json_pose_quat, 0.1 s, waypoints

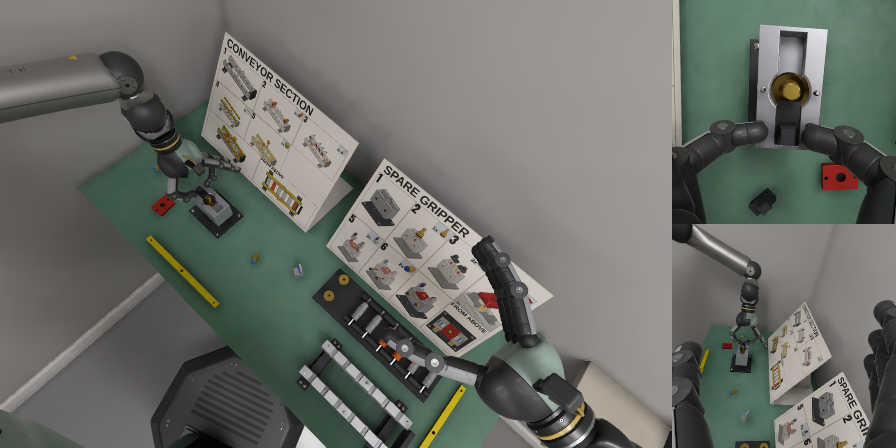R 416 -260 496, 43 90 -7, 87 -39 29, 126, tips 0 -75 145, 23 74 147, 0 74 147, -23 74 147. L 542 240 93, -11 -34 -93, -95 32 0, 23, tips 0 22 129, 23 -96 135, 0 -19 131, -23 -97 134. Base. Camera 283 -140 888, 38 6 -92, 40 -91 11
{"right": {"position": [0.416, -0.260, 0.496], "rotation": [0.276, -0.555, -0.476, -0.624], "gripper": 0.126, "thumb": [0.000, -0.075, 0.145], "index": [0.023, 0.074, 0.147], "middle": [0.000, 0.074, 0.147], "ring": [-0.023, 0.074, 0.147]}, "left": {"position": [0.542, 0.240, 0.093], "rotation": [0.148, 0.572, -0.799, 0.107], "gripper": 0.023, "thumb": [0.000, 0.022, 0.129], "index": [0.023, -0.096, 0.135], "middle": [0.000, -0.019, 0.131], "ring": [-0.023, -0.097, 0.134]}, "base": [0.000, 0.000, 0.000]}

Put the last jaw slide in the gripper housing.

{"right": {"position": [0.416, -0.261, 0.496], "rotation": [0.276, -0.555, -0.477, -0.624]}, "left": {"position": [0.542, 0.240, 0.095], "rotation": [0.143, 0.574, -0.799, 0.107], "gripper": 0.022, "thumb": [0.000, 0.022, 0.130], "index": [0.023, -0.102, 0.130], "ring": [-0.023, -0.101, 0.130]}, "base": [0.000, 0.000, 0.001]}
